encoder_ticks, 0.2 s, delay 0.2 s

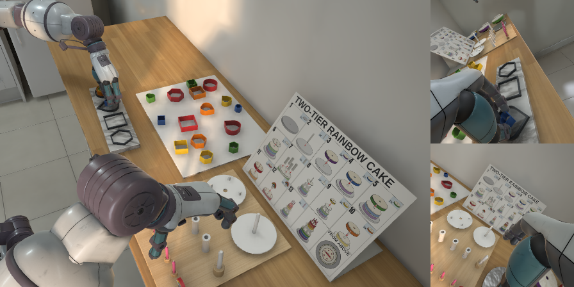R joints 130 100 -58 114 -85 87 -165, 518 -584 1127, 0 0 -100, 100 0 0, 119, tips 21 -14 152, 30 130 154, 6 130 155. L joints 126 65 -84 120 112 -60 -30, 609 159 910, 0 -4 -100, -15 99 -4, 17, tips 21 -39 153, 34 -80 155, 9 -72 152. Torso joints 280. Base. Camera 339 -887 1711, 42 58 -70, 84 -54 6
3533,3187,1384,3346,1077,3040,176,119,21,-14,152,30,130,154,6,130,155,3480,2784,1088,3417,3318,1366,1706,17,21,-39,153,34,-80,155,9,-72,152,280,0,0,2048

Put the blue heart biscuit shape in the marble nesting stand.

3533,3187,1384,3346,1077,3040,176,119,21,-14,152,30,130,154,6,130,155,3472,2785,1087,3418,3311,1372,1703,2,25,-46,151,33,-70,152,9,-73,152,280,0,0,2048
